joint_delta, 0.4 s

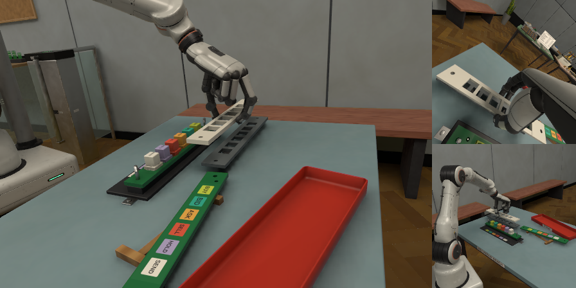R joints -41 20 95 -41 43 39, 594 406 945, -1 -1 -100, 98 19 -2, 51, tips 22 29 176, 34 101 178, 9 101 178, -15 61 79, -31 60 72. Torso joints 438. Base. Camera 1041 -253 1182, -56 74 -37, 82 57 -9

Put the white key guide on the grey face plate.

R490567465474465560486t500510499i499495499m500496498r500500500l501499501 B500500500
